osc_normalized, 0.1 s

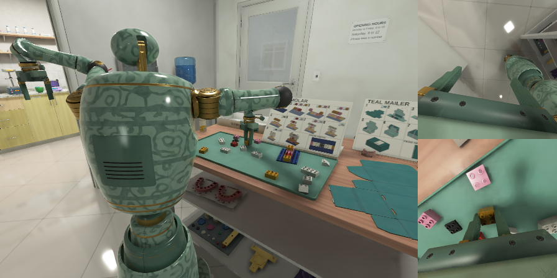R 467 -446 32, 0 0 -100, -82 -57 0, 30. L 252 580 335, 0 0 -100, 0 -100 0, 110. Base. Camera -642 -295 453, 94 7 -34, 7 -100 -2

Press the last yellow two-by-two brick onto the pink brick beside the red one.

[-0.031, -0.045, 0.049, 0.001, -0.002, 0.042, 1.00, 0.000, 0.000, 0.000, 0.000, 0.000, 0.000, -1.00, 0.000, 0.000, 0.000]
